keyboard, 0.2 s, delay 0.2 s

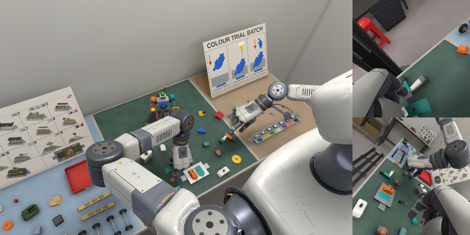R 294 808 568, -24 97 -11, -87 -26 -41, 23, tips 15 20 124, 15 73 126, 7 43 74, -10 40 66, -21 39 60. L 28 883 430, -22 97 9, -31 -15 94, 7, tips 15 -33 124, 15 -65 125, 6 -45 63, -10 -43 56, -22 -42 51. Base. Camera 960, 4 79 61, 100 -5 0

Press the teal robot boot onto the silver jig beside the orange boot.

R> x1 L> d10 r1 w3 q8 x7
